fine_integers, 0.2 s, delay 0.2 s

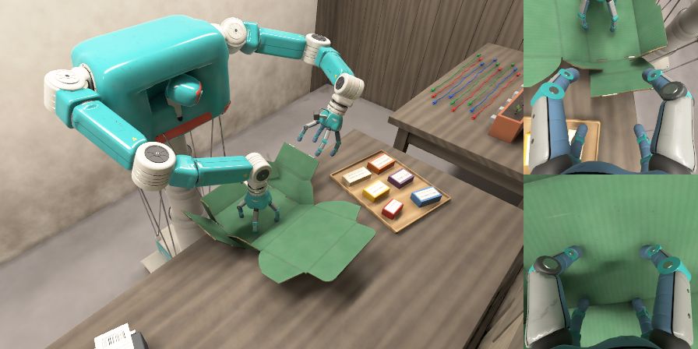R 422 37 795, 0 0 -100, 79 61 1, 99, tips 0 -56 123, 56 0 123, 0 56 123, -56 0 123. L 427 300 949, -11 -47 -88, -74 -55 39, 107, tips 0 60 123, 60 0 124, 0 -60 124, -60 0 124. Base. Camera 993 -466 1676, -55 50 -67, 68 73 -2
42188,3722,79474,13910,28153,79,9883,0,-5610,12278,5639,0,12327,0,5614,12273,-5632,0,12312,42680,30006,94915,24002,-11197,1312,10698,0,6029,12317,6038,0,12389,0,-6009,12363,-6018,0,12387,0,0,0

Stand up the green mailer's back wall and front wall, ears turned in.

41990,3557,78178,13922,28156,-54,9873,0,-5591,12281,5437,0,12488,0,5577,12277,-5031,0,12487,46188,28632,94840,23549,-12042,434,9687,0,5580,12317,5453,0,12338,0,-5385,12318,-5457,0,12338,0,-2,-1
